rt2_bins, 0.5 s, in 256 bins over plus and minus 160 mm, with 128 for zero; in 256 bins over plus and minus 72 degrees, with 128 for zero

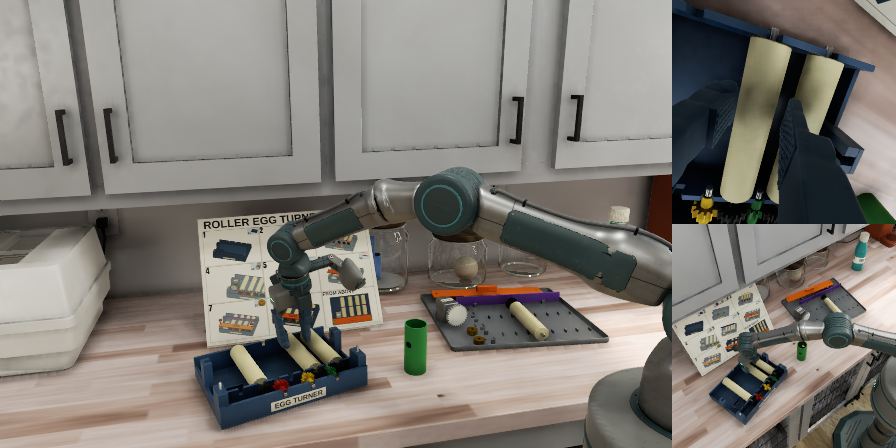R 731 302 72, 13 -17 -98, -9 -98 15, 39. Base. Camera -284 816 648, 83 -50 -26, -52 -85 -2

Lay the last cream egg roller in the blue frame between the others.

0 110 59 165 138 124 75 144 128 128 128
